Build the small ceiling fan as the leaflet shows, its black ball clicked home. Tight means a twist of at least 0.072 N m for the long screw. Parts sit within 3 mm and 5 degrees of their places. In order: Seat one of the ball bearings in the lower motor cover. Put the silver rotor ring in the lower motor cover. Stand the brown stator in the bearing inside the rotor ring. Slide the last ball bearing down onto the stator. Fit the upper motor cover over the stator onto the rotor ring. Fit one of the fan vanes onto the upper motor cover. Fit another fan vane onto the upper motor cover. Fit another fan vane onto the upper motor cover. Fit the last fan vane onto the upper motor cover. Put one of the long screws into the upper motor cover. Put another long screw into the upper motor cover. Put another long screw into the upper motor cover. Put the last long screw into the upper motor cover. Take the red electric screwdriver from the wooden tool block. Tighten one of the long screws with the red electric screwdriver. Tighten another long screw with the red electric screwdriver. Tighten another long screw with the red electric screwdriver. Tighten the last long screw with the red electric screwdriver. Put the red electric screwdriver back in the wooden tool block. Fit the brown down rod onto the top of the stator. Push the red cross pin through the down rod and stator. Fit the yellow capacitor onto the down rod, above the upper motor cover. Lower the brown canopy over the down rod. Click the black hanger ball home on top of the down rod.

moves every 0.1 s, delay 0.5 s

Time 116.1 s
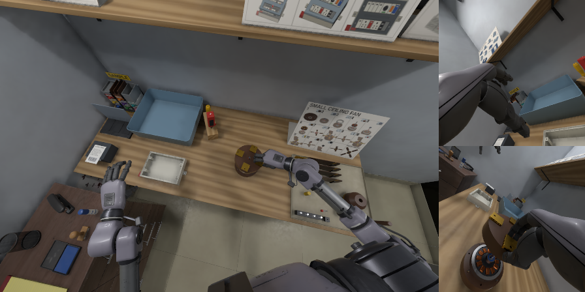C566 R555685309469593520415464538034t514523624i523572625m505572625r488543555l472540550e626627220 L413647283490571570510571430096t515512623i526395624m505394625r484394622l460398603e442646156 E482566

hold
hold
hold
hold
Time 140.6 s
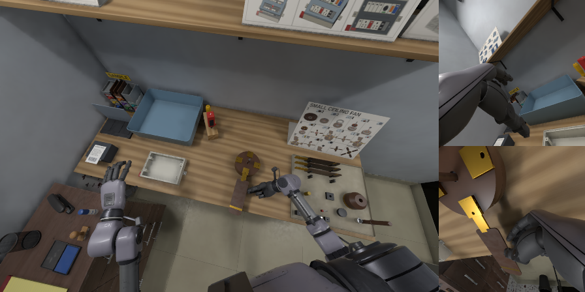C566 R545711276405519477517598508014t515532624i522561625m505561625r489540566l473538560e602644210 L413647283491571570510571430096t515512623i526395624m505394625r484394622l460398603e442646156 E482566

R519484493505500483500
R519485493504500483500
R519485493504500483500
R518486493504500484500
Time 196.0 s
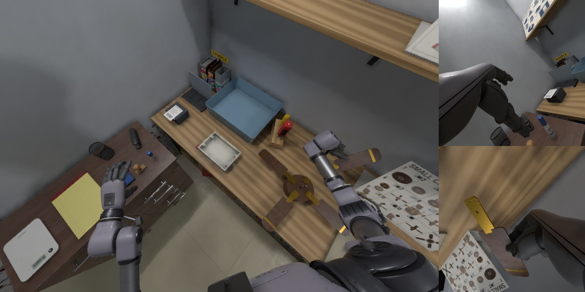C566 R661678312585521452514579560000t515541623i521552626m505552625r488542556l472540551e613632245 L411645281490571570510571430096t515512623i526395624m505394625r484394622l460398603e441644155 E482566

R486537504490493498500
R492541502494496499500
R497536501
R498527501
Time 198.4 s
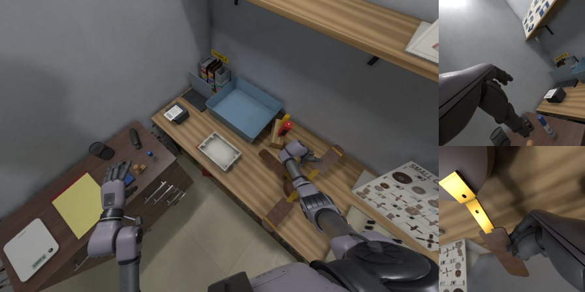C566 R645701316596508474501595530000t515541623i521552626m505552625r488543556l472541551e589643252 L411645281490571570510571430096t515512623i526395624m505394625r484394622l460398603e441644155 E482566

R501510502493500508500
R501510501493500508500
R501510500493500507500
R500507500495500506500
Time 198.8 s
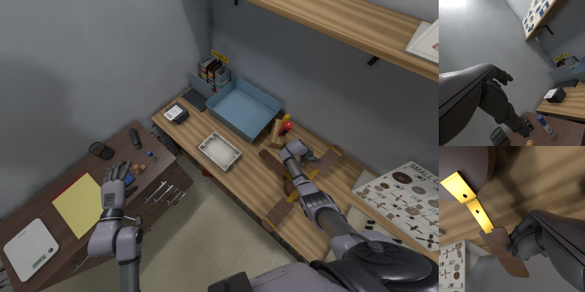C566 R645703316596511474496596526000t515541623i521552626m505552625r488543556l472541551e589642253 L411645281490571570510571430096t515512623i526395624m505394625r484394622l460398603e441644155 E482566

R499504500497500504500
R500502499
hold
hold
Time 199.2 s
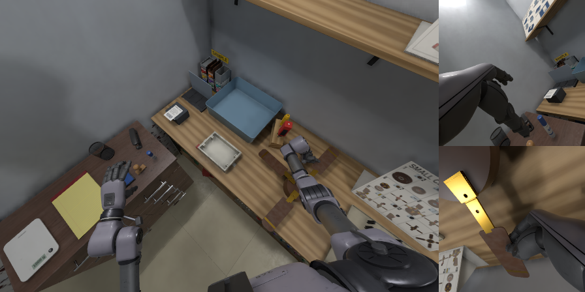C566 R645707317594519472484598515000t515541623i521552626m505552625r488543556l472541551e588640260 L411645281490571570510571430096t515512623i526395624m505394625r484394622l460398603e441644155 E482566

hold
R497500497
R493500494
R492501492499501501500
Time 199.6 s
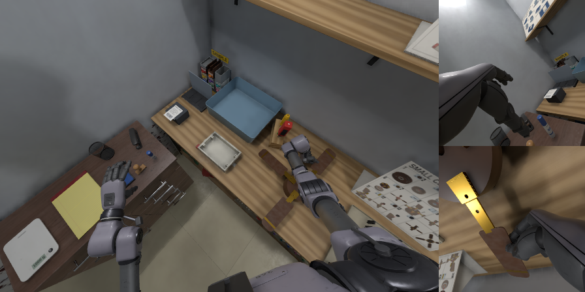C566 R645710317593523471479597510000t515541623i521552626m505552625r488543556l472541551e587638264 L411645281490571570510571430096t515512623i526395624m505394625r484394622l460398603e441644155 E482566

R492501493
R493500494t507534481
R493501494499500500500
R494501495
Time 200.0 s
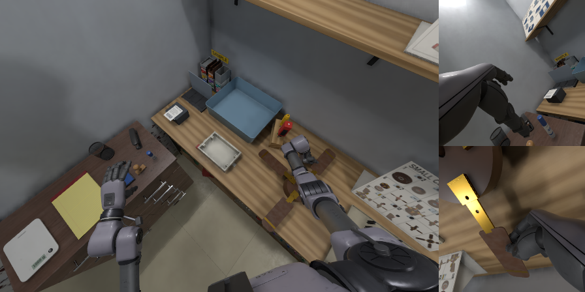C566 R644710316593523471479597510000t515541623i521552626m505552625r488543556l472541551e587638263 L411645281490571570510571430096t515512623i526395624m505394625r484394622l460398603e441644155 E482566

R496500497
R498500498
hold
hold
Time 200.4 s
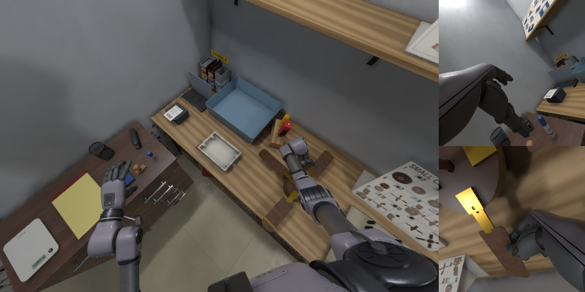C566 R641710313592524470478597509000t515541623i521552626m505552625r488543556l472541551e587641258 L411645281490571570510571430096t515512623i526395624m505394625r484394622l460398603e441644155 E482566

Rt504527487i498481491m500486492
Rt501510497i499493498m500495498
Rt500499500i500501500m500501500
hold
Rt500500499
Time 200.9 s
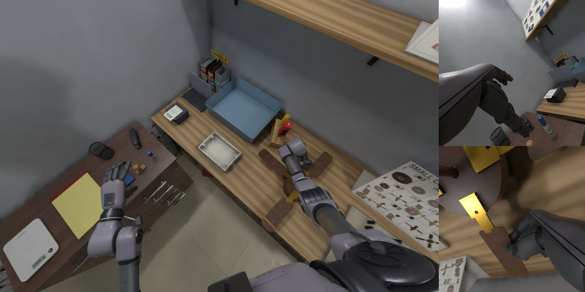C566 R640710312592524470478597509000t515541624i521552626m505551625r488543556l472541551e587641256 L411645281490571570510571430096t515512623i526395624m505394625r484394622l460398603e441644155 E482566

Rt500500499i500503500m500501499
Rt501499499i500505500m500503500
Rt501495500i501511500m500508500r500499503l500499502
Rt500492500i501513498r500499505l501498505
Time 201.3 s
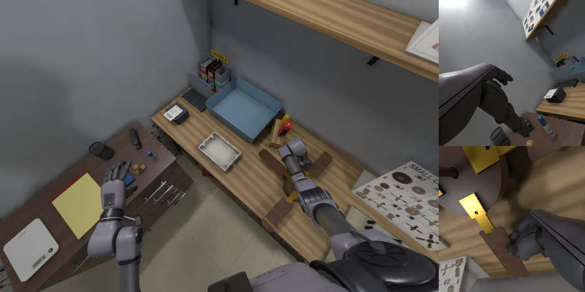C566 R639710311592524470478597509000t515538624i521553626m505553626r488543556l472541551e587641257 L411645281490571570510571430096t515512623i526395624m505394625r484394622l460398603e441644155 E482566

Rt500495501i501512497r500499505l501497506
Rt500499501i500503499m500502500r500499505l500498506
Ri500498501r500499505
Rr500499504
Rt500501500i500497500r500499503l500500501
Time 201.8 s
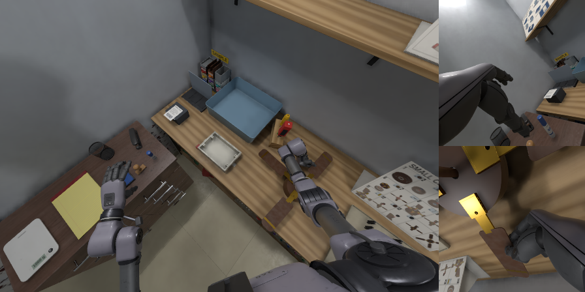C566 R639710311592524470478597509005t515536623i521556627m505556625r488543556l472540551e587641257 L411645281490571570510571430096t515512623i526395624m505394625r484394622l460398603e441644155 E482566

hold
hold
R493498508
R486496514500500501500
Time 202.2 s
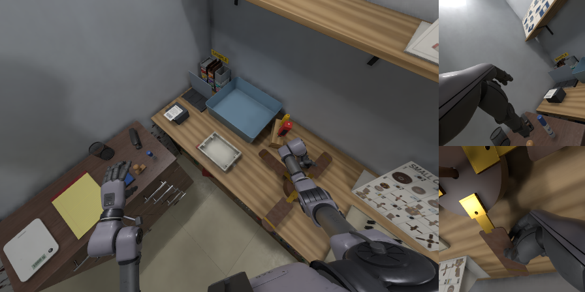C566 R639710311592524470478597509017t515531625i522564625m505561625r489541563l473537558e587641257 L411645281490571570510571430096t515512623i526395624m505394625r484394622l460398603e441644155 E482566

R479492513502500506500
R478488506503500511500
R478485498503499514500
R478484494504499516500
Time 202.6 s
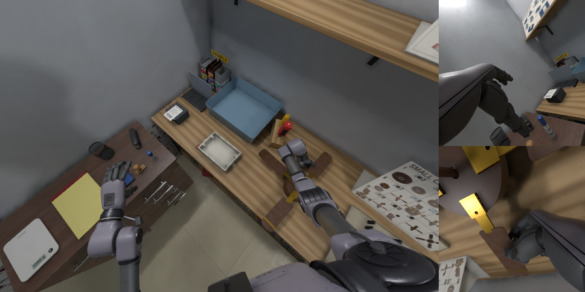C566 R639710312592524470478597509015t515532625i522562625m505561625r489540566l473537559e587641257 L411645281490571570510571430096t515512623i526395624m505394625r484394622l460398603e441644155 E482566

R478484492504499517500
R479484491503499517500
R479484492503500517500
R479484492504500518500
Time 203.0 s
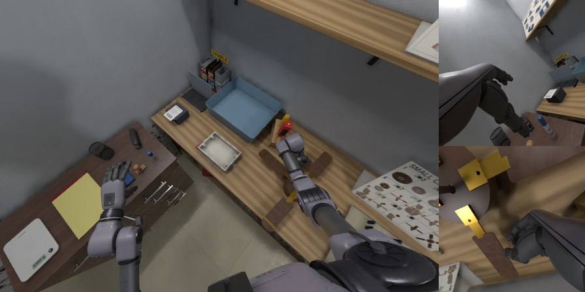C566 R630707316589535471467594511015t515532625i522562625m505561625r489540566l473537559e586642257 L411645281490571570510571430096t515512623i526395624m505394625r484394622l460398603e441644155 E482566

R480484492504500517500
R482486492503499516500
R484489494502499513500
R489492495501500509500
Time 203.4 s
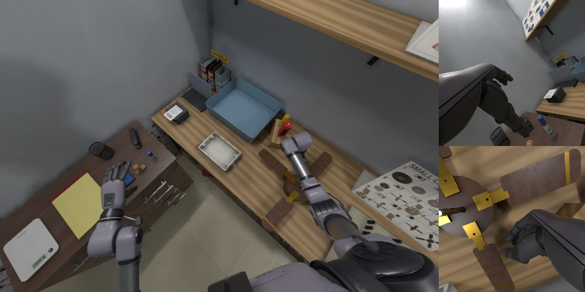C566 R620701313579557476445582516015t515532625i522562625m505561625r489540566l473537559e596642246 L411645281490571570510571430096t515512623i526395624m505394625r484394622l460398603e441644155 E482566

R494496497500501505500
hold
R500500500500500501500
hold
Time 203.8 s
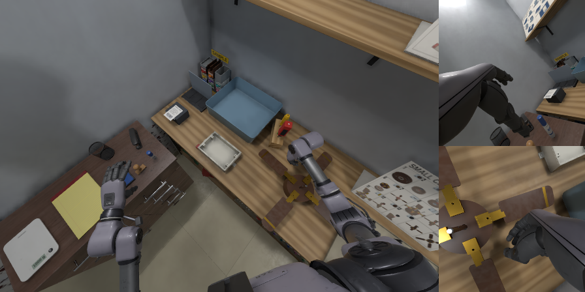C566 R611695310564575481428566519014t515532625i522562625m505561625r489540566l473537559e609636239 L411645281490571570510571430096t515512623i526395624m505394625r484394622l460398603e441644155 E482566

hold
hold
B499500495
R500500500 B499500487
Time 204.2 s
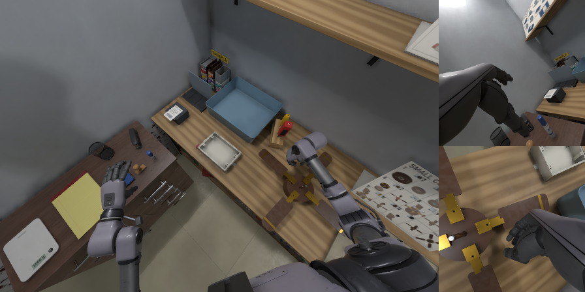C566 R609694309559579481424562519014t515532625i522562625m505561625r489540566l473537559e614633238 L411645281490571570510571430096t515512623i526395624m505394625r484394622l460398603e441644155 E482566

B500500477
B500500468
B500500459
B500500451
B500500445
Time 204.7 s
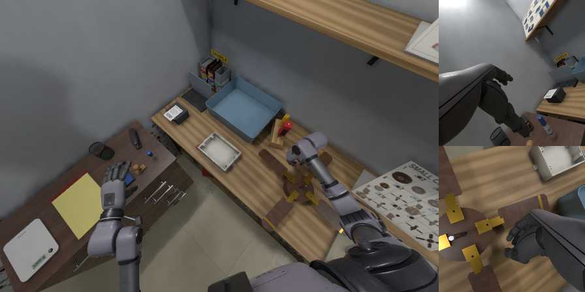C566 R609694309559579481424561520014t515532625i522562625m505561625r489540566l473537559e615633237 L412645282490571570510571430096t515512623i526395624m505394625r484394622l460398603e441644155 E482566

B499500437
B499500432
B500500426
B500500424
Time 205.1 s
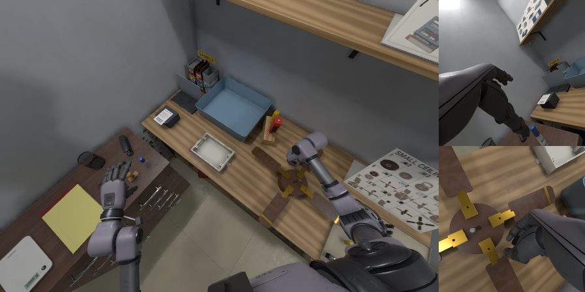C566 R613698310558579481424561520014t515532625i522562625m505561625r489540566l473537559e618637238 L415649284491571570509571430096t515512623i526395624m505394625r484394622l460398603e444648157 E482566

B499500421
B499500419
B500500419
B500500419
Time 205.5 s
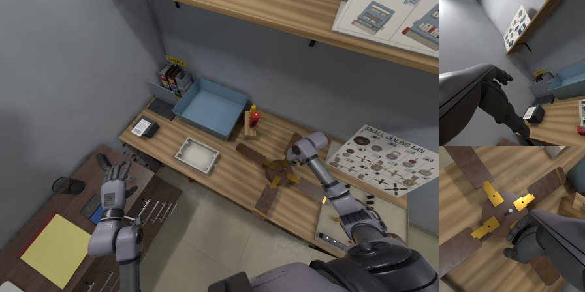C567 R616696304558579479424561522014t515532625i522562625m505561625r489540566l473537559e620636233 L418648283492571570508571430096t515512623i526395624m505394625r484394622l460398603e444646155 E482566

B499500419
B499500424
B499500427
B500500431
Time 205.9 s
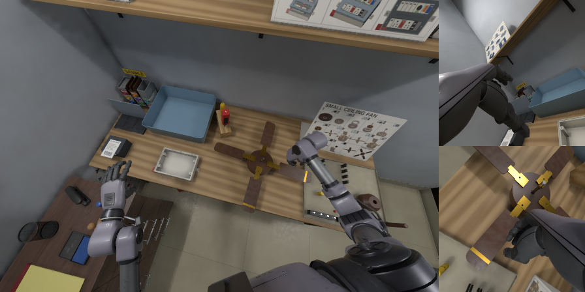C566 R612692307558579480424561521014t515532625i522562625m505561625r489540566l473537559e616632236 L414644284491571570509571430096t515512623i526395624m505394625r484394622l460398603e441643157 E482566

B500500437
B500500444
B499500452
B499500461
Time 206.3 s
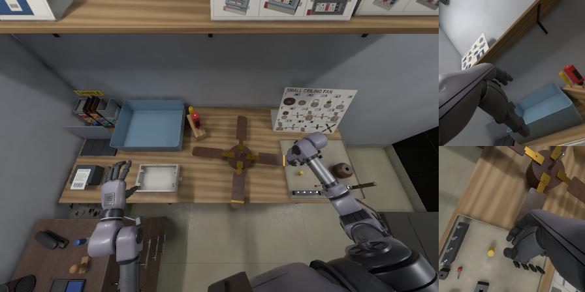C566 R612692309558579480424561521014t515532625i522562625m505561625r489540566l473537559e616631238 L414644287492571570508571430096t515512623i526395624m505394625r484394622l460398603e440642160 E482566

B500500470
B500500478
B500500488
hold
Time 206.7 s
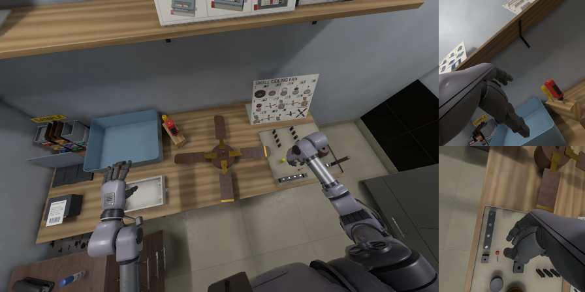C566 R613695308558579481424561520014t515532625i522562625m505561625r489540566l473537559e618634237 L415647284491571570509571430096t515512623i526395624m505394625r484394622l460398603e443645157 E482566

hold
hold
hold
R496500499501500503500t500499500i500501500m500501500
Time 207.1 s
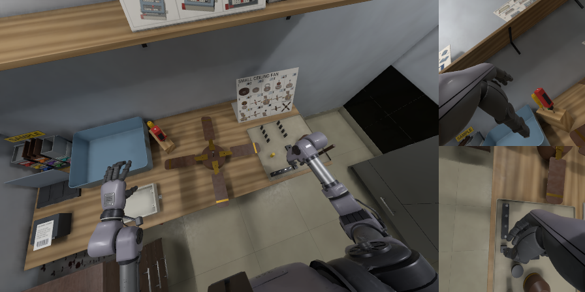C566 R609697308558579481424561520014t515532625i522562625m505561625r489540566l473537559e614636236 L411649282491571570509571430096t515512623i526395624m505394625r484394622l460398603e440647155 E482566

R490499497502499507500t500498500i500502500m500502500
R485499494502499512500
R481499493503499515500
R479499493504499516500
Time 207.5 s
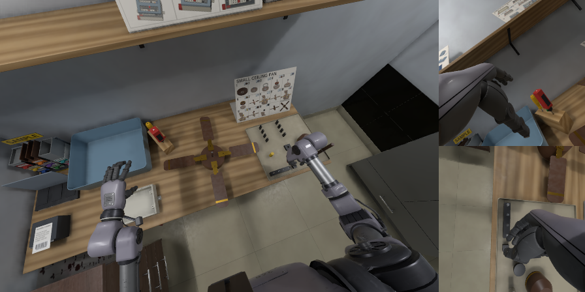C566 R608697308559579481424561519014t515532625i522562625m505561625r489540566l473537559e614637237 L411649281490571570510571430096t515512623i526395624m505394625r484394622l460398603e440647154 E482566

R479499493504499517500
R478500493503499518500
R479500493503499517500
R478503492504499517500
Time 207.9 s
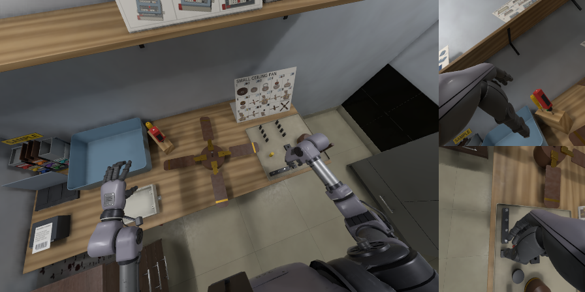C566 R604697307551584484418554520018t515531625i522563625m505563625r489540566l473537559e618634235 L411649281490571570510571430096t515512623i526395624m505394625r484394622l460398603e440647154 E482566

R479508492504499517500
R481518494503499516500
R484526495503500513500
R489526497502500508500
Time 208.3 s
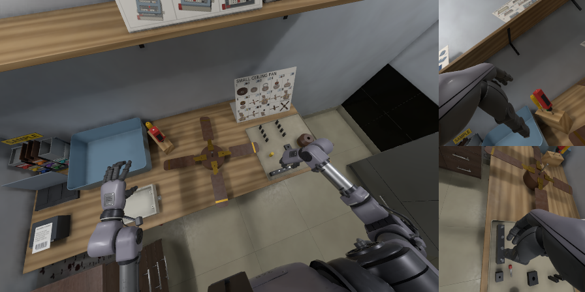C566 R594697304530595489407532521018t515530625i522564625m505563625r489540566l473537559e626626232 L411649281491571570510571430096t515512623i526395624m505394625r484394622l460398603e440647154 E482566

R495522498501500504500
R499512500
R500504500500500500500
hold
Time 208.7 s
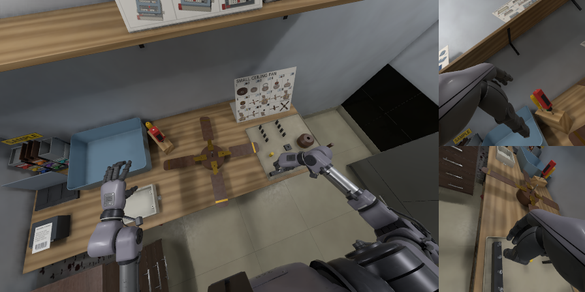C566 R584701301507600494402508520018t515530625i522564625m505563625r489540566l473537559e628624230 L411649281490571570510571430096t515512623i526395624m505394625r484394622l460398603e440647154 E482566

hold
R500506500
R500513500
R500515500
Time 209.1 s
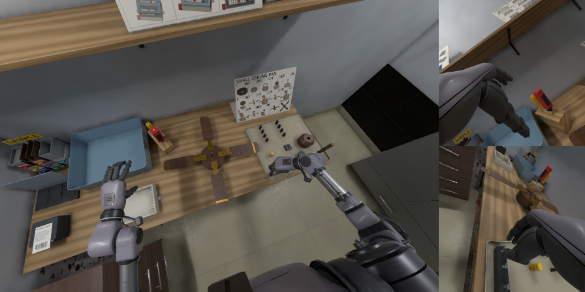C566 R581710301499600496402499520018t515530625i522564625m505563625r489540566l473537559e622631228 L411649281490571570510571430096t515512623i526395624m505394625r484394622l460398603e440647154 E482566

R500512500
R500507500
hold
hold
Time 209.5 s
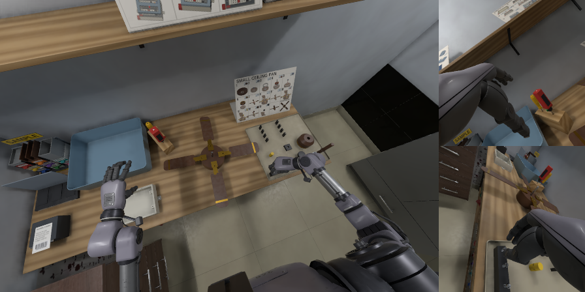C566 R581711301499600496402500520018t515530625i522564625m505563625r489540566l473537559e621632228 L411649281490571570510571430096t515512623i526395624m505394625r484394622l460398603e440647154 E482566

hold
Rt500505500i500496500m500496500
Rt500506500i500495500m500495500
Rt500506500i499494500m500495500
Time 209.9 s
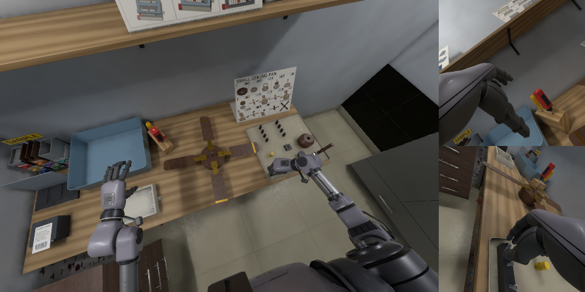C566 R581716301499600496402500520018t515530625i522564625m505563625r489540566l473537559e617635228 L411649281490571570510571430096t515512623i526395624m505394625r484394622l460398603e440647154 E482566

Rt500505500i499494500m500495500
Rt500505500i499494500m500495500
Rt500505500i499494500m500495500
Rt500501500m500499500
Rt500506498i500497499m500498499r500500499
